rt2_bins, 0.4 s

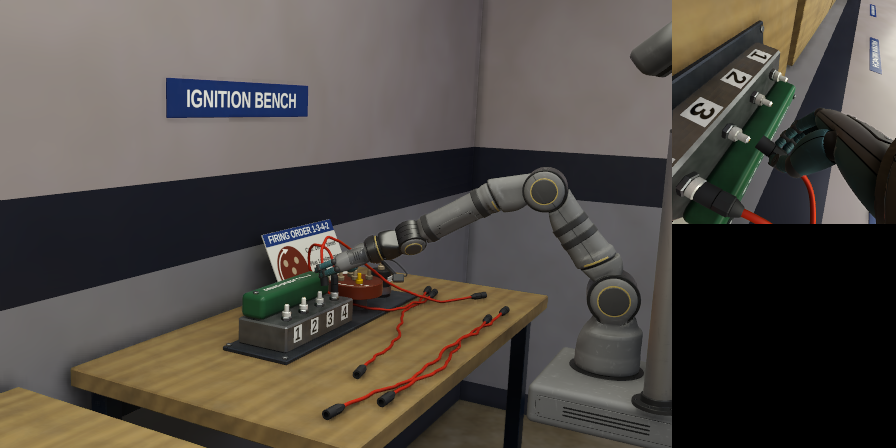R 675 134 153, 83 -29 -48, 34 94 2, 12, tips 13 32 104, 17 56 105, 4 57 105. Base. Camera -188 1631 556, 48 -86 -16, -87 -50 3

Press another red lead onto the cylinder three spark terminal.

0 136 132 118 117 105 140 255 128 128 128 128 127 127 128 127 127 128 128 128
